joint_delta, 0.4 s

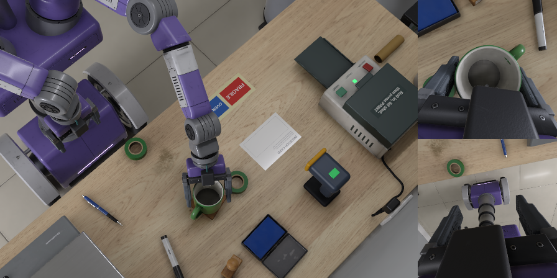R joints -25 21 -4 100 -19 67 30, 422 -81 272, 0 0 -100, 0 -100 0, 94. L joints 8 69 19 57 -27 29 -26, 713 73 66, 48 -35 -81, -59 -81 0, 94. Torso joints 310. Camera 980 -215 1578, -24 25 -94, 69 73 2

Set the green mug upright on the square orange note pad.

R500499500501500500501500 L510434497579503488513500
